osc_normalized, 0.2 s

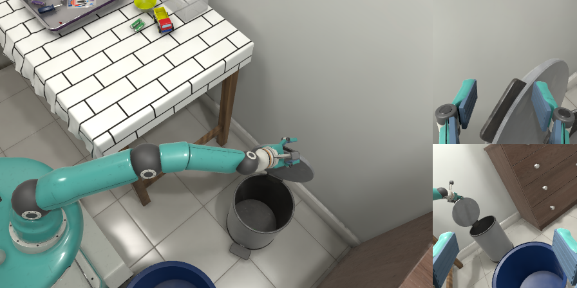R 504 -78 731, 36 93 -7, 83 -36 -42, 96. L 410 911 616, 19 86 -47, 73 -45 -52, 60. Camera 578 347 1600, -32 34 -88, 66 75 5

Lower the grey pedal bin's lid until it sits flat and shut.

[0.000, 0.000, 0.000, 0.000, 0.000, 0.000, -1.00, 0.003, 0.018, -0.049, 0.000, 0.000, 0.000, -0.25]
